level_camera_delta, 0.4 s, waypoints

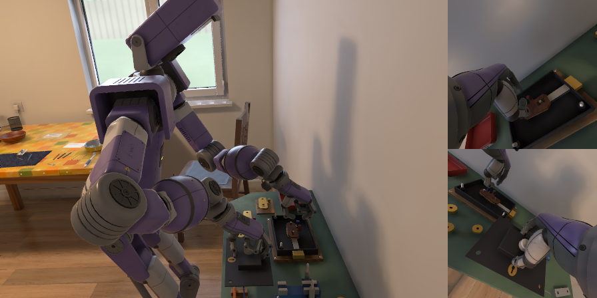R 31 599 701, 0 100 0, 100 0 -2, 55, tips 15 12 124, 24 82 125, 6 82 125, -11 43 56. L 200 619 869, 0 100 0, -100 0 10, 9, tips 17 -29 106, 18 -64 108, 7 -44 74, -10 -40 65. Base. Camera 686, -2 38 92, 100 6 0

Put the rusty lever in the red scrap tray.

R500498500500500500485t504542488i499480497m500479494r500500500 L506514496500497499500t500500500i500501499m500500500r500500500
